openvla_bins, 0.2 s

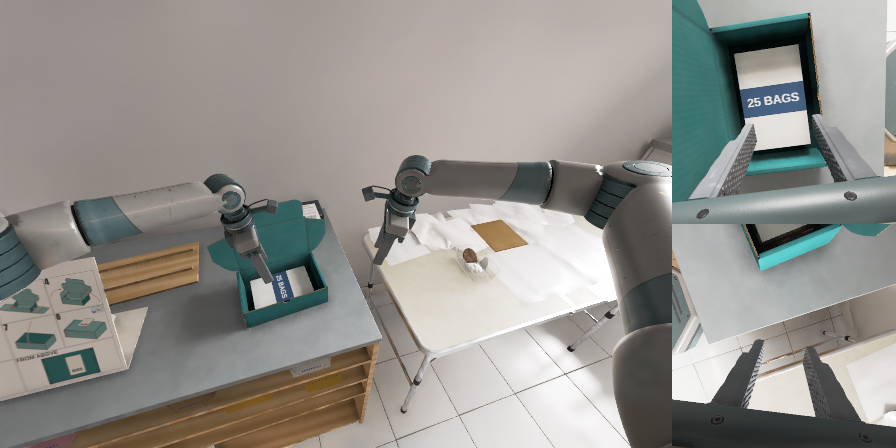R 120 79 740, -18 70 69, 17 -67 72, 49. L -196 123 735, 16 72 67, 37 59 -72, 69. Base. Camera 718, 0 -78 -63

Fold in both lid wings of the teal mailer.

116 122 123 124 100 122 97 104 109 107 128 128 128 120 128 128 128
